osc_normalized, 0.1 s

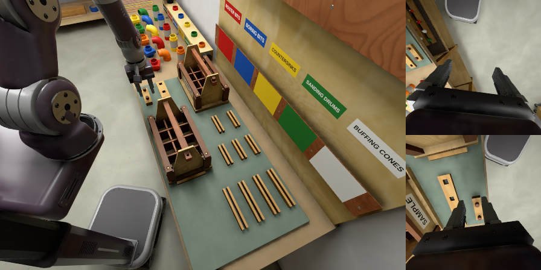R 422 -201 122, -1 0 -100, -50 87 0, 38. L 376 174 300, 0 0 -100, 0 100 0, 94. Base. Camera -134 -513 679, 55 7 -83, 13 -99 0

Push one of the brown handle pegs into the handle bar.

[0.050, 0.038, -0.074, 0.000, 0.000, 0.000, 0.18, 0.000, 0.000, 0.000, 0.000, 0.000, 0.000, -1.00, 0.000, 0.000, 0.000]
